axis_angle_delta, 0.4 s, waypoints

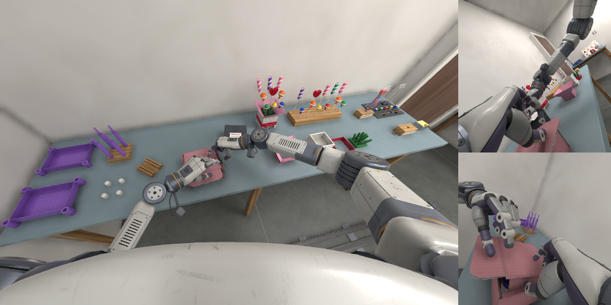R 512 62 90, -20 51 -84, 35 84 43, 30, tips 14 16 124, 15 78 125, 6 44 70, -10 41 62, -21 40 56. L 430 64 132, 46 -57 -69, -44 53 -73, 31, tips 15 -16 125, 15 -80 125, 7 -44 75, -10 -40 66, -22 -39 59. Base. Head 0 54. Camera 123 0 668, 59 0 -81, 0 -100 0

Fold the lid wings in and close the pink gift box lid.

right position: 0.6 0.0 0.0; rotation: -0.11 -0.36 0.92 9.6; gripper: 3.3; thumb: 0.1 -0.3 0.0; index: 0.0 0.2 0.0; middle: 0.0 0.0 0.4; ring: 0.0 0.0 0.3; little: 0.0 0.0 0.3
left position: 2.1 0.5 -1.7; rotation: -0.60 0.49 -0.63 0.1; gripper: 3.5; thumb: 0.0 0.3 0.0; index: 0.0 0.0 0.0; middle: 0.0 0.0 0.0; ring: 0.0 -0.1 0.0; little: 0.1 0.0 -0.1
base: 0.0 0.0 0.0
head: 0.2 -0.1
